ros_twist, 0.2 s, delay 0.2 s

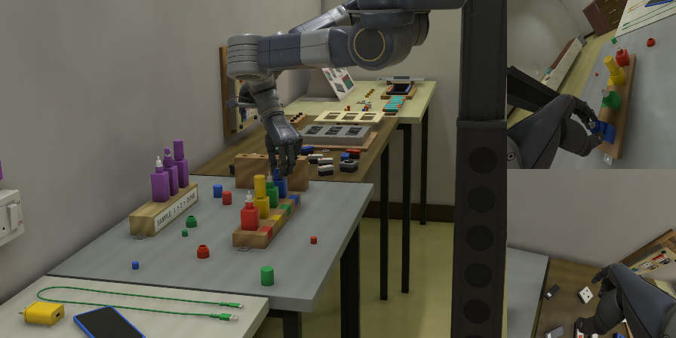R 539 -372 170, 0 1 -100, 88 -48 0, 47, tips 15 4 124, 15 89 125, 6 43 74, -10 40 66, -22 39 60. L 365 -41 97, 0 -1 -100, 71 -71 1, 16, tips 22 -30 124, 23 -65 125, 6 -58 123, -10 -43 56, -22 -42 51. Base. Camera -116 1641 576, 30 -92 -26, -95 -30 -4

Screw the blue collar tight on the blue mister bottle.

right_twist: {linear: {x: 0.000, y: 0.000, z: 0.000}, angular: {x: 0.00, y: 0.00, z: 0.00}}
right_gripper: {position: 0.047}
right_thumb: {thumb_x: 0.000, thumb_y: 0.000, thumb_z: 0.000}
right_index: {index_x: 0.000, index_y: 0.000, index_z: 0.000}
right_middle: {middle_x: 0.000, middle_y: 0.000, middle_z: 0.000}
right_ring: {ring_x: 0.000, ring_y: 0.000, ring_z: 0.000}
right_little: {little_x: 0.000, little_y: 0.000, little_z: 0.000}
left_twist: {linear: {x: -0.001, y: 0.001, z: -0.002}, angular: {x: -0.02, y: 0.02, z: -0.04}}
left_gripper: {position: 0.001}
left_thumb: {thumb_x: 0.009, thumb_y: 0.008, thumb_z: 0.005}
left_index: {index_x: 0.000, index_y: -0.005, index_z: 0.004}
left_middle: {middle_x: 0.000, middle_y: 0.000, middle_z: 0.000}
left_ring: {ring_x: 0.000, ring_y: 0.000, ring_z: 0.000}
left_little: {little_x: 0.000, little_y: 0.000, little_z: 0.000}
cmd_vel: {linear: {x: 0.000, y: 0.000}, angular: {z: 0.00}}
